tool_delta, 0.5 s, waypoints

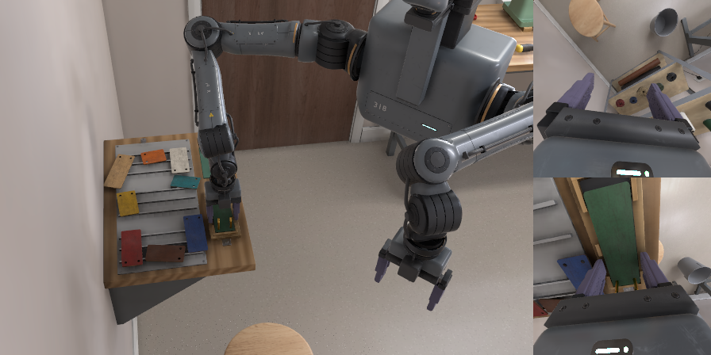R -63 1307 1138, 0 100 0, 98 0 18, 62. L 299 918 640, 0 100 0, 83 0 -56, 94. Base. Camera 1331, 3 71 70, 100 -5 0

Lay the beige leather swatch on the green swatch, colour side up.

R543454463500500504503 L500500500 B500500500
